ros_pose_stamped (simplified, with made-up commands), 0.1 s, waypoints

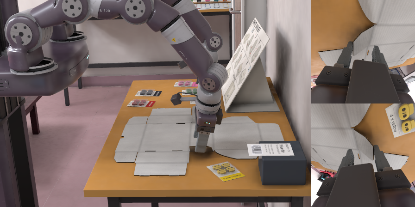R 515 -157 51, -19 29 -94, 7 -95 -31, 52. L 514 146 51, -19 -29 -94, -6 -95 30, 51. Base. Camera 550 -1542 652, -11 94 -33, 99 9 -5
right_pose: {position: {x: 0.5151, y: -0.1572, z: 0.0507}, orientation: {x: -0.983, y: -0.051, z: 0.088, w: 0.151}}
right_gripper: {position: 0.0523}
left_pose: {position: {x: 0.5137, y: 0.1462, z: 0.0508}, orientation: {x: 0.984, y: -0.044, z: -0.090, w: 0.149}}
left_gripper: {position: 0.0513}
base: {forward: 0.0000, left: 0.0000, turn_left: 0.000}

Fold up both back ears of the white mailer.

right_pose: {position: {x: 0.5148, y: -0.1522, z: 0.0606}, orientation: {x: -0.982, y: -0.029, z: 0.077, w: 0.171}}
right_gripper: {position: 0.0520}
left_pose: {position: {x: 0.5137, y: 0.1411, z: 0.0560}, orientation: {x: 0.982, y: -0.021, z: -0.080, w: 0.167}}
left_gripper: {position: 0.0510}
base: {forward: 0.0004, left: 0.0007, turn_left: -0.001}
